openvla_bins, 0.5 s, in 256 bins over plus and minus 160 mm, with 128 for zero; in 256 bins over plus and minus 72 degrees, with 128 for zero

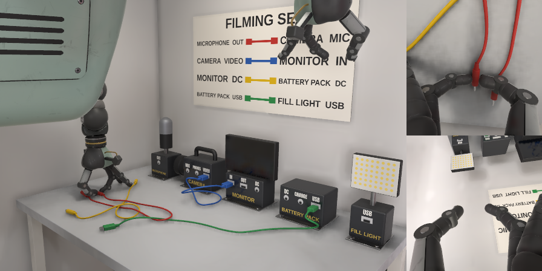R 243 -152 688, 45 61 65, -72 -18 67, 34, tips 0 -27 145, 23 100 132, 0 25 147, -23 103 129. L -312 175 1128, 1 98 19, -61 16 -78, 9, tips 0 16 129, 23 -101 131, 0 -11 131, -23 -102 129. Base. Camera 395, 0 -98 -20

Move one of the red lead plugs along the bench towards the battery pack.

128 128 129 128 128 128 70 128 128 128 128 128 128 128 128 128 128 128 128 129 115 125 128 128 128 0 128 126 126 128 130 130 128 132 126 128 133 131 128 128 128
